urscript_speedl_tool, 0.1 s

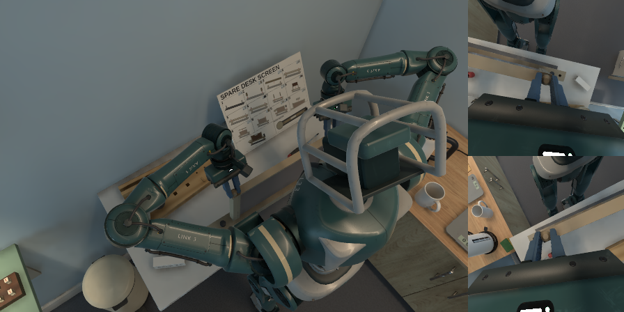R 318 882 612, 15 91 -39, -93 0 -36, 18. L -2 882 405, 20 94 -28, -82 0 -58, 18. Base. Camera 1220, 0 86 51, 100 0 0

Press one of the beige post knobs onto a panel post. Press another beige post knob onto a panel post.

speedl(in_tool([0.005, 0.004, -0.003, 0.00, -0.04, 0.00]), a=5) # right
rq_move(184) # right
speedl(in_tool([0.003, 0.000, -0.010, 0.00, 0.00, 0.00]), a=5) # left
rq_move(183) # left
set_base([0.000, 0.000, 0.00])
